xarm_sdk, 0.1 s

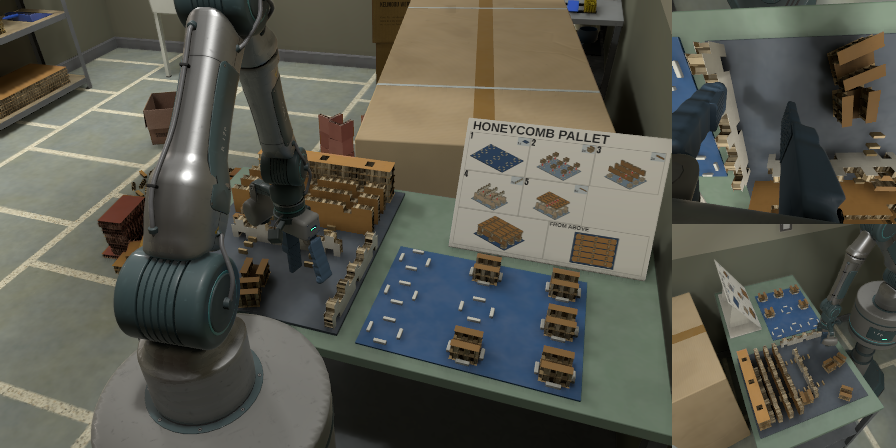R 301 -312 90, -1 0 -100, 96 29 -1, 67. Base. Camera -543 114 872, 69 -43 -58, -56 -83 -5
arm.set_servo_cartesian([300.6, -312.0, 90.1, -179.5, 0.1, 106.8])
arm.set_gripper_position(630)
base.move(0.0, 0.0, 0.0)

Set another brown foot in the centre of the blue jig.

arm.set_servo_cartesian([341.3, -288.0, 86.7, -179.9, 0.0, 115.8])
